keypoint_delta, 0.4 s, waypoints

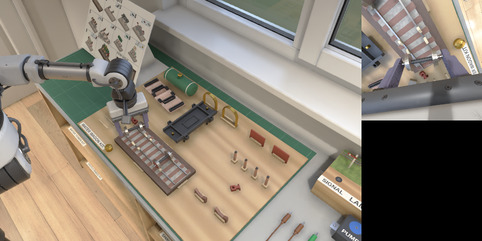R -188 728 610, 0 100 0, -93 0 -37, 75. Base. Camera 817, -4 75 66, 100 5 0

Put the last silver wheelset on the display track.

R521510484481501521517500476
